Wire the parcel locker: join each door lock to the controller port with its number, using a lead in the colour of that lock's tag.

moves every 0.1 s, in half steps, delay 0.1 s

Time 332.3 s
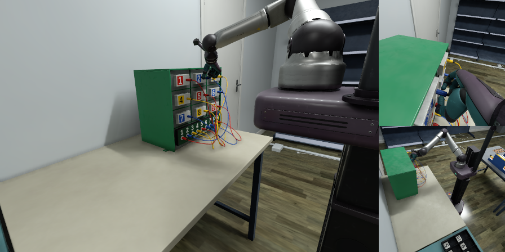C518 R523515512464586537567496574011t516529606i518564609m507545564r490542557l478541552e603445444

Rt501501500m500500506r500499504l500499503
R505490494i500499500m500500506r500500503l501498504e506502499
R510478490i500499500r500500502
R520466482t499489501i499512500r500500502l501499503
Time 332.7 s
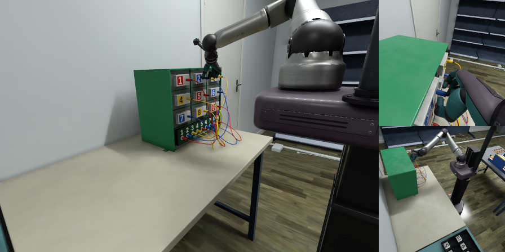C518 R523515512464586537567496574012t517528606i517566608m507544572r490540562l478539557e604445444

R530460475t498482510i498521514r500500502
R547458462t499476517i498532518r500500502
R564458445t499469514i499529512m499500501r500500502l500500501e561462443
R578456426t501477507e575456423
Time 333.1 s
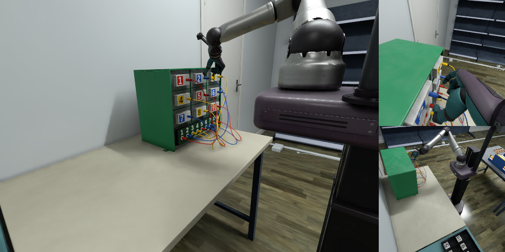C518 R528509508464586537567496574047t516508620i515595625m507544574r490540564l479539559e608442440

R588454406t500487501r500500501e585452406
R577454390500498500500t499495499e578452399
R554460384500496500500
R526470388500494500500
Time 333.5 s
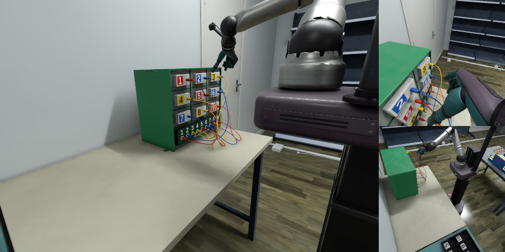C518 R541501493464585537567496574071t515489623i515605624m506544574r490540565l479539559e621434426

R505480400498492499500t500499500
R494488419
R491492441
R492494460500496500500
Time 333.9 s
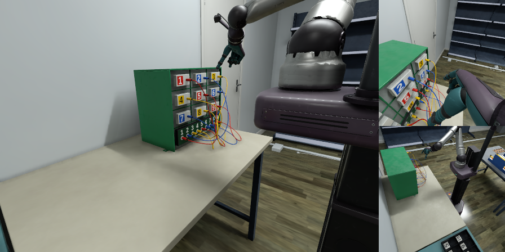C518 R542498478463586536565496576073t515487623i515605624m506544574r490540566l479539559e626429415

hold
hold
hold
hold
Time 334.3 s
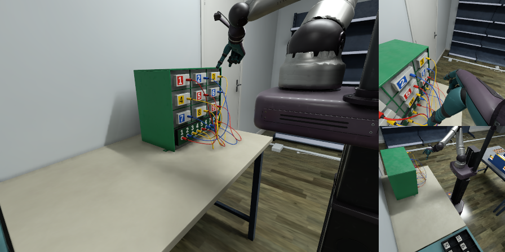C518 R541497474462586535563496577072t515488623i515605624m506544574r490540566l479539559e626428414

hold
hold
R500500500
R497500500
hold
R498500499
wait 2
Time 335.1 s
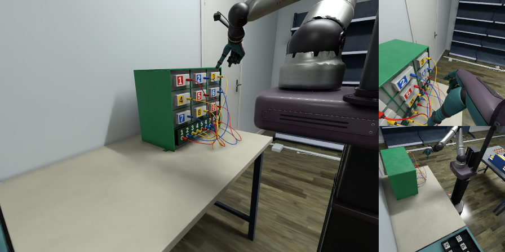C518 R541498474462586535563496577072t515488623i515605624m506544574r490540566l479539559e626428414

hold
hold
hold
hold
